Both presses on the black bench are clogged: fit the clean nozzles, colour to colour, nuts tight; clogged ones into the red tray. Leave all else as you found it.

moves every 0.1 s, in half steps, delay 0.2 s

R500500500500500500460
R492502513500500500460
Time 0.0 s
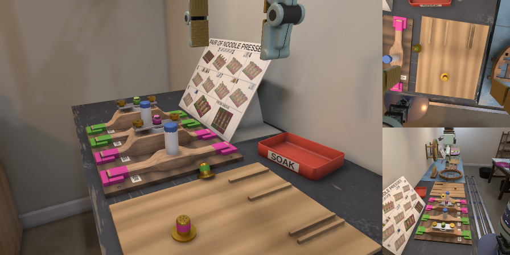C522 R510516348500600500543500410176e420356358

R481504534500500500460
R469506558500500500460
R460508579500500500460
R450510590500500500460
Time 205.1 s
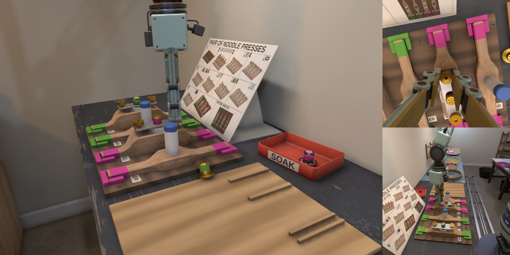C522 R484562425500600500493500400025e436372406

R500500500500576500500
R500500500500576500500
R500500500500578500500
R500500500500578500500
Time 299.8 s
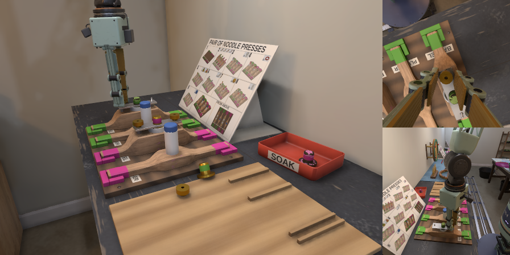C522 R438562462500600500522500598035e410367434

R500500500500578500500
R500500500500578500500
R500500500500578500500
R500500500500578500500
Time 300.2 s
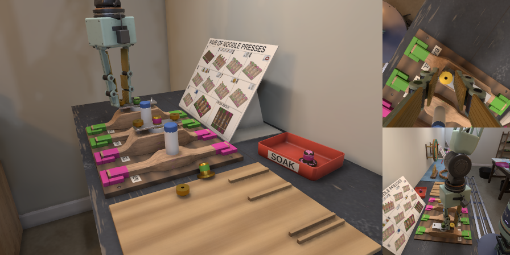C522 R438562462500600500574500568035e410366434

R500500500500578500500
R500500500500578500500
R500500500500578500500
R500500500500578502500
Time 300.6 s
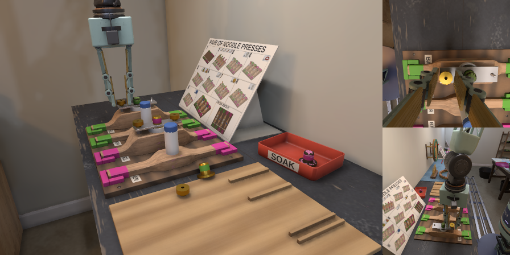C522 R438562462500600500599500513035e410366434

R500500500500578502500
R500500500500578500500
R500500500500578500500
R500500500500578500500
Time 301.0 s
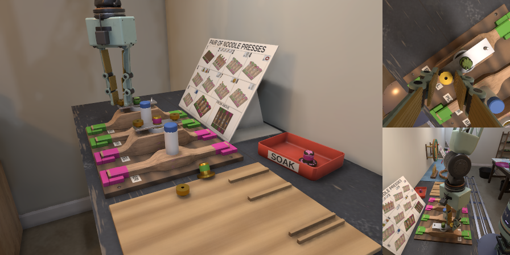C522 R438562462500600500589500454035e410367434

R500500500500578500500
R498500500500578500500
R500500500500580500500
R500500500500580500500
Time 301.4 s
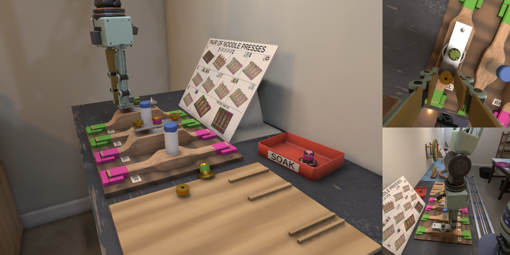C522 R438562462500600500547500412035e410367434

R500500500500578500500
R500500500500578500500
R500500500500578500500
R500500500500576500500
